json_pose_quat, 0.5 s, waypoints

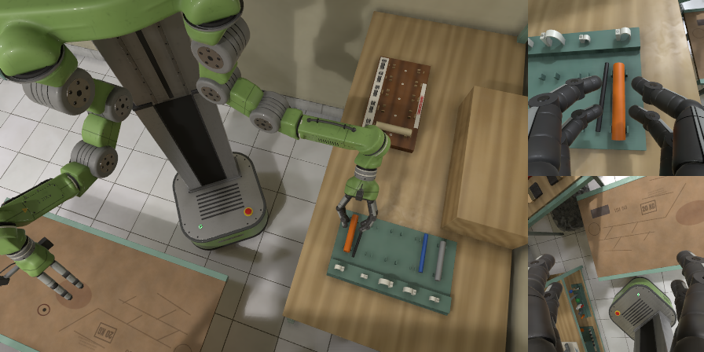R 420 -421 137, 30 -2 -95, -72 -66 -21, 126, tips 18 -74 147, 18 74 147, -18 74 147, -18 -74 147. L 514 431 75, 62 -33 -71, -59 -80 -14, 31, tips 18 24 147, 18 -23 147, -18 -23 147, -18 23 146. Base. Camera 740 152 1094, -41 6 -91, 29 95 -7
{"right": {"position": [0.420, -0.421, 0.137], "rotation": [0.052, -0.899, 0.411, -0.142], "gripper": 0.126, "thumb": [0.018, -0.074, 0.147], "index": [0.018, 0.074, 0.147], "middle": [-0.018, 0.074, 0.147], "ring": [-0.018, -0.074, 0.147]}, "left": {"position": [0.514, 0.431, 0.075], "rotation": [0.056, 0.870, -0.315, 0.376], "gripper": 0.031, "thumb": [0.018, 0.024, 0.147], "index": [0.018, -0.023, 0.147], "middle": [-0.018, -0.023, 0.147], "ring": [-0.018, 0.023, 0.146]}, "base": [0.000, 0.000, 0.000]}

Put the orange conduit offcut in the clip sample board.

{"left": {"position": [0.515, 0.430, 0.035], "rotation": [0.055, 0.870, -0.314, 0.376], "middle": [-0.018, -0.024, 0.146], "ring": [-0.018, 0.023, 0.147]}}
